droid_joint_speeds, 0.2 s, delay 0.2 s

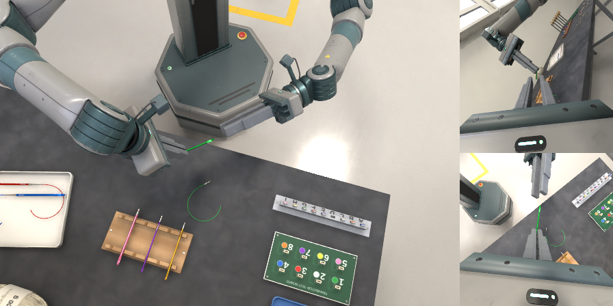R joints 96 59 -86 83 113 -89 -61, 640 -384 1013, 1 41 -91, 100 -5 -2, 3. L joints 55 6 -56 79 -65 37 70, 638 -263 1007, 0 -100 0, -67 0 -74, 19. Torso joints 653. Camera 947 -422 1775, -31 17 -94, 48 88 0

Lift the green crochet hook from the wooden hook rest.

[0.00, 0.00, 0.00, -0.01, 0.00, -0.01, 0.00, 1.00, 0.00, 0.00, 0.00, 0.00, 0.00, 0.00, 0.00, 0.85, 0.000]
